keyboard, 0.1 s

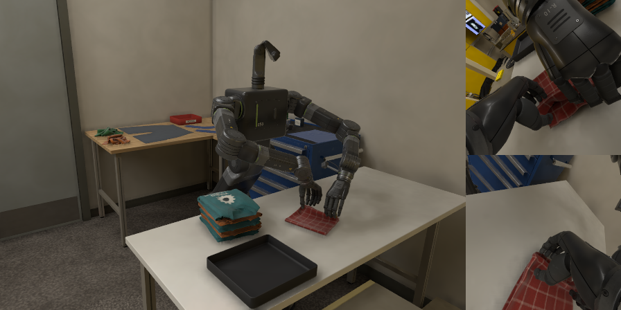R 329 640 1397, -2 100 -3, 62 4 78, 35, tips 14 22 124, 21 72 126, 4 72 125, -12 73 121, -28 75 109. L 421 640 1321, -2 100 -3, 62 3 78, 35, tips 15 -22 125, 21 -72 125, 4 -72 125, -13 -73 122, -28 -75 109. Base. Camera 1482, 0 29 96, 100 -2 0

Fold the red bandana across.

R> d1 r4 w2 z5 thumb 1 1 0 index 0 -1 0 middle 0 -1 0 ring 0 -1 0 little 0 -1 0 L> r4 w2 z5 thumb 0 -1 0 index 0 1 0 middle 0 1 0 ring 0 1 0 little 0 1 0
